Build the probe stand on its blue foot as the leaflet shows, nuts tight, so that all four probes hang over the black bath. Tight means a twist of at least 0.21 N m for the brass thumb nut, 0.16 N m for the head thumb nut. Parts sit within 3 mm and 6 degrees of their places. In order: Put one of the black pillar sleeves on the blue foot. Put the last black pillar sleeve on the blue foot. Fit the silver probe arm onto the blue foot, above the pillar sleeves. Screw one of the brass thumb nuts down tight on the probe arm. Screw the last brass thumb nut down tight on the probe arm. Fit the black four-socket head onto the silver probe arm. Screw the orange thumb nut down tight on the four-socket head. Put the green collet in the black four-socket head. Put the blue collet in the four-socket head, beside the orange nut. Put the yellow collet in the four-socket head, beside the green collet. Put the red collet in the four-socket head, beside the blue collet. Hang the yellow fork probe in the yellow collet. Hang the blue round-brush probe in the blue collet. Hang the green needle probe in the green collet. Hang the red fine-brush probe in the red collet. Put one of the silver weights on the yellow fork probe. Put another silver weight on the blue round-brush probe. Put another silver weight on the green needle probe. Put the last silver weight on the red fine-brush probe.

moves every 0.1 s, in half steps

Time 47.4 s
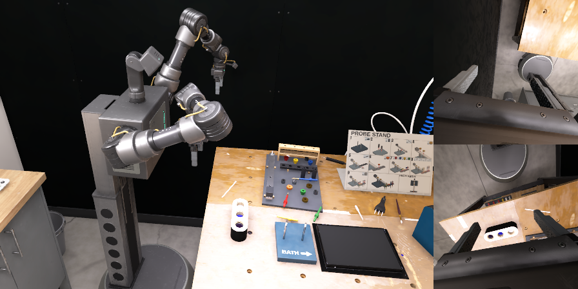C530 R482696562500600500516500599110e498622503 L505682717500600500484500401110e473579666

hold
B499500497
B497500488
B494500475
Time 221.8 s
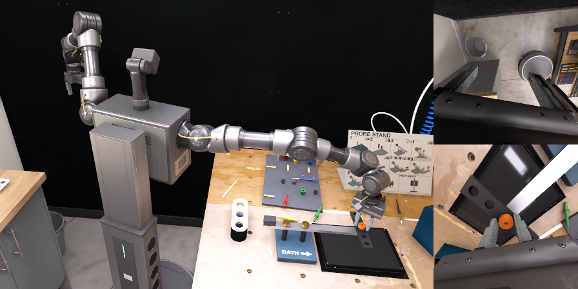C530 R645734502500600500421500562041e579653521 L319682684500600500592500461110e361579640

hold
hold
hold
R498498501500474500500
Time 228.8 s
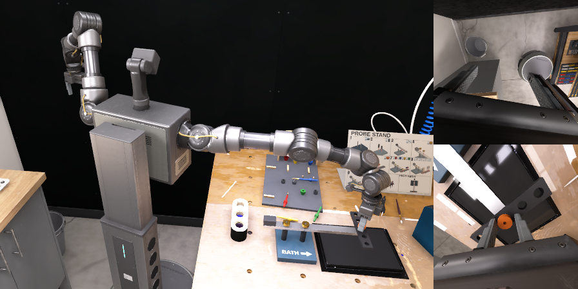C530 R645734502500600500549500587037e579654522 L319682684500600500592500461110e361579640

R500500500500398500500
R499500498500384500500
R499498498500384500500
R500498500500386500500
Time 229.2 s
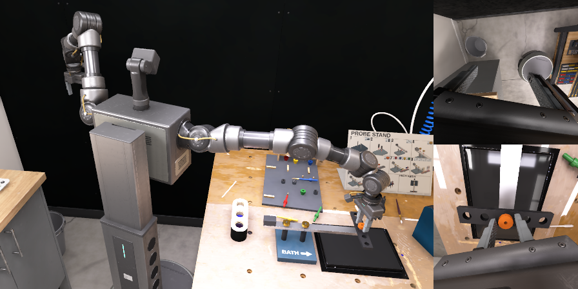C530 R645734502500600500469500595037e578651521 L319682684500600500592500461110e361579640

R500498500500386500500
R500500500500384500500
R500500500500384500500
R500500500502386499500
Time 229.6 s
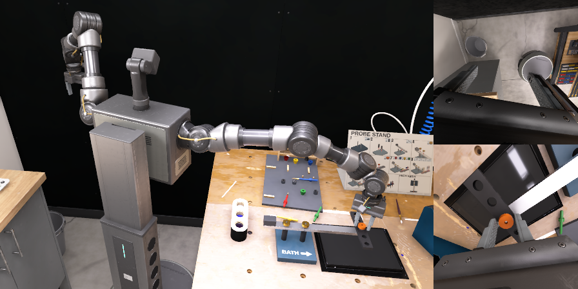C530 R645734502500600500408500539037e578647520 L319682684500600500592500461110e361579640

R500500500502386499500
R500500500499386498500
R502498499499386498500
R500500500500384500500
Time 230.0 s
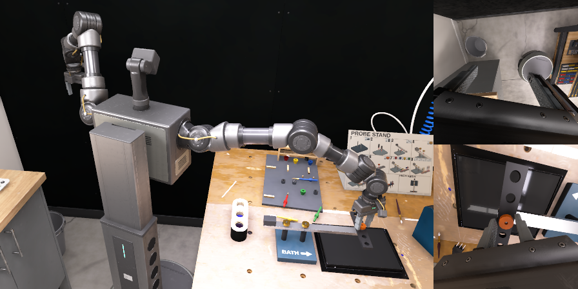C530 R645734502500600500409500458037e578645521 L319682684500600500592500461110e361579640

R501500502502384499500
R501500502502386499500
R500500500500384500500
R500500500500384500500
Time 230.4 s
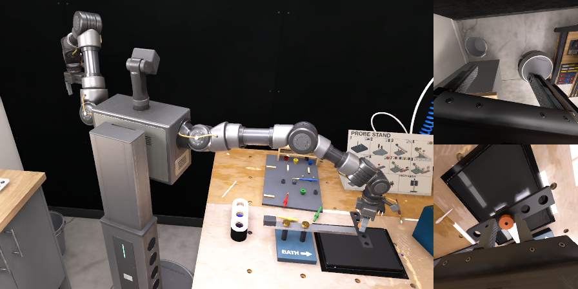C530 R645734502500600500462500408037e578647522 L319682684500600500592500461110e361579640

R498500501500386500500
R498500501502384499500
R500500500502384499500
R500500500500384500500
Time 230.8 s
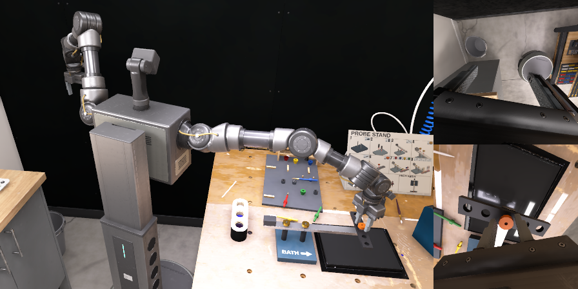C530 R645734502500600500553500415037e579651521 L319682684500600500592500461110e361579640

R498500501500386500500
R498500501500386500500
R497500500500384500500
R499500498501386502500
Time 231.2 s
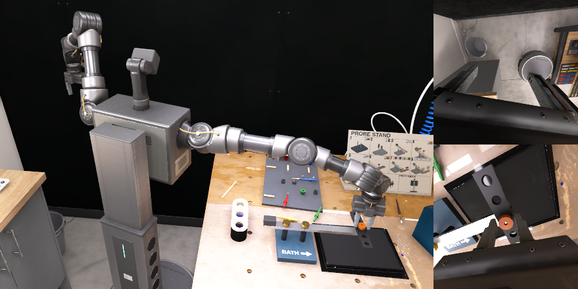C530 R645734502500600500599500483037e578658518 L319682684500600500592500461110e361579640

R500500500501410502487
R500500500500454500500
R498500501
hold
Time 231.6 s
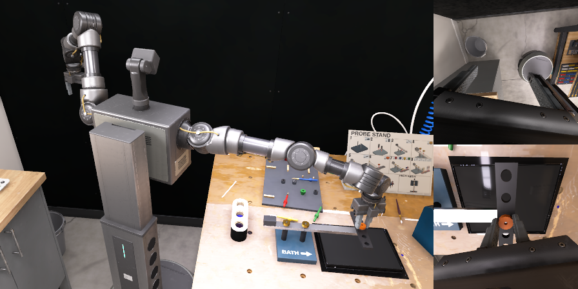C530 R645734502500600500599500514028e578662516 L319682683500600500592500461110e361579640

hold
hold
R501500502500526500495
R501500502500570500500e500492506
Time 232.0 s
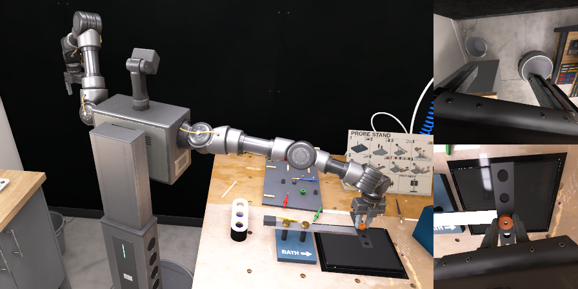C530 R645734502500600500600500508028e578661516 L319682683500600500592500461110e361579640

R501500502502604499500
R501500502502616499500
R501500502500616500500
R501500502501616502500
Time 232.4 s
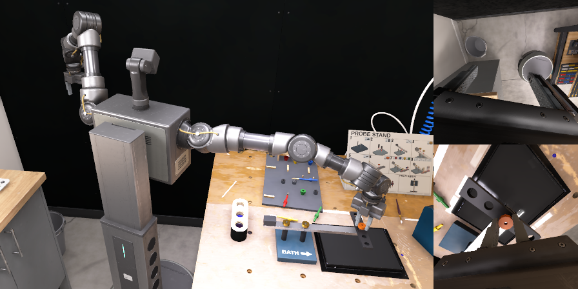C530 R645734502500600500568500427028e579656519 L319682683500600500592500461110e361579640

R501500502501616502500
R501500502500614500500
R501500502500616500500
R501500502500618500500
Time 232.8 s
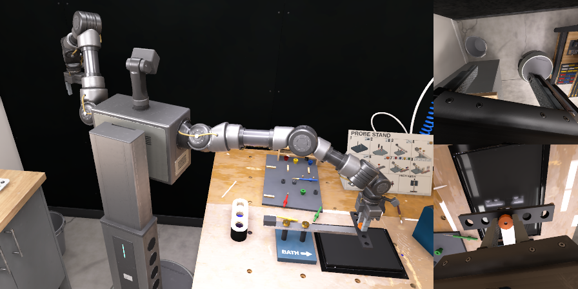C530 R645734502500600500491500400028e579649522 L319682683500600500592500461110e361579640

R501500502500616500500
R501500502500618500500
R501500502500616500500
R501500502500618500500
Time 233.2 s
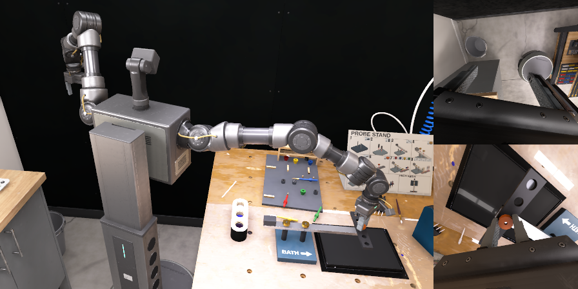C530 R645734502500600500419500441028e578646522 L319682683500600500592500461110e361579640

R501500502500616500500
R501500502502616499500
R501500502502616499500
R501500502500614500500
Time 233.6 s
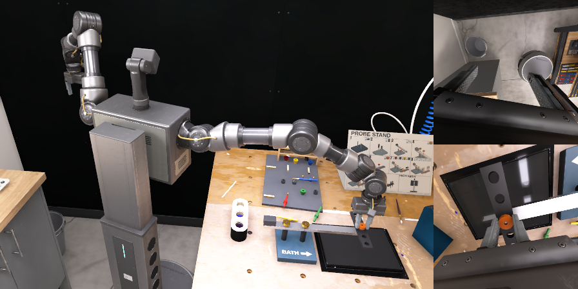C530 R645734502500600500402500522028e577645520 L319682683500600500592500461110e361579640

R501500502500616500500
R501500502502616499500
R501500502502616499500
R501500502500616500500
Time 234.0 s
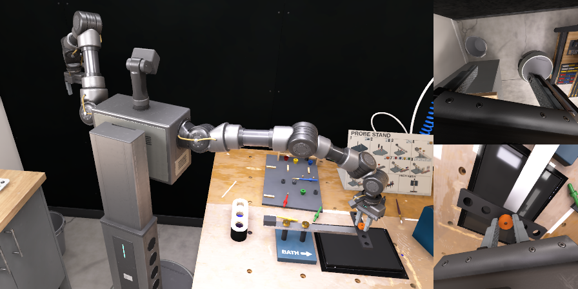C530 R644734502500600500442500582028e578647520 L319682683500600500592500461110e361579640

R501500502500616500500
R501500502502616499500
R501500502502616499500
R501500502500616500500
